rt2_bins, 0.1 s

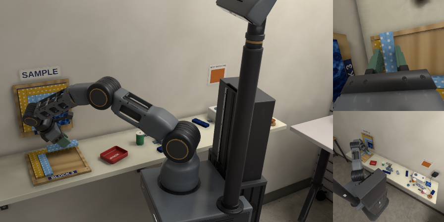R 444 -379 952, -54 -21 -81, -20 97 -12, 30. Base. Camera 434 944 1697, -29 -86 -42, -95 30 4

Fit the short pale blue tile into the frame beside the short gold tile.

0 128 128 126 128 128 128 184 128 128 128
